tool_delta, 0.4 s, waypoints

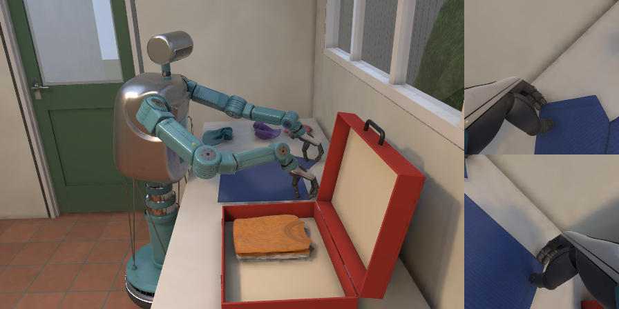R 252 734 1338, 0 100 0, 100 0 -1, 31, tips 15 24 124, 21 70 125, 4 70 125. L 351 733 1687, 0 100 0, -100 0 1, 31, tips 15 -24 124, 21 -70 125, 4 -70 125. Base. Camera 749, -2 38 92, 100 5 0

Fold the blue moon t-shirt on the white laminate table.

R499496502500500500469t503535487i499477493m501489496 L500505502499500500469t504462485i499524492m501514495
